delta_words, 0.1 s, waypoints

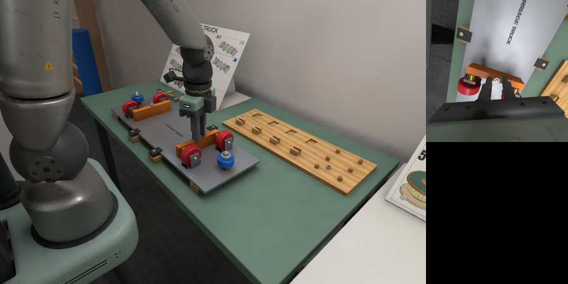R -35 372 610, 0 100 0, 43 0 90, 22. Base. Camera 423, 1 55 84, 100 -1 0

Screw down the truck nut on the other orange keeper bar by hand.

R right 0 ccw 30 B500499500
